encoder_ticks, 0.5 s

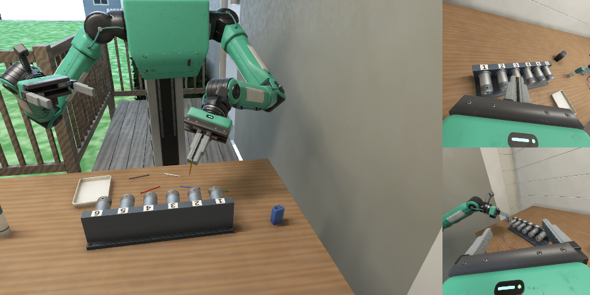R joints 1 38 19 123 -90 51 -35, 554 -335 252, 75 65 -7, 66 -75 3, 110. L joints 55 12 -53 83 -141 52 27, 760 -75 146, 63 -57 -54, -55 -81 21, 4. Torso joints 625. Camera 1324 -217 486, -83 31 -47, 34 94 2
2057,2482,2261,3446,1021,2626,1654,110,2677,2183,1440,2989,443,2640,2360,4,625

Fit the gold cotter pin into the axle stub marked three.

2057,2482,2261,3446,1021,2626,1653,110,2636,2158,1408,2939,353,2397,2256,0,625
